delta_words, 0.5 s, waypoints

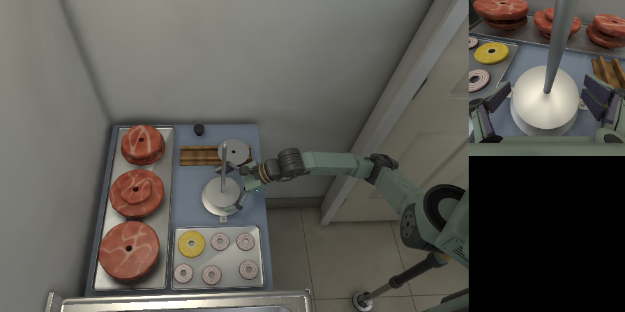R 4 1040 541, -82 57 -10, -18 -9 98, 119. Base. Camera 1089, 4 84 54, 100 -4 0

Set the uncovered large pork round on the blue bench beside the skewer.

R right 49 up 17 away 8 tipaway 0 B500500500
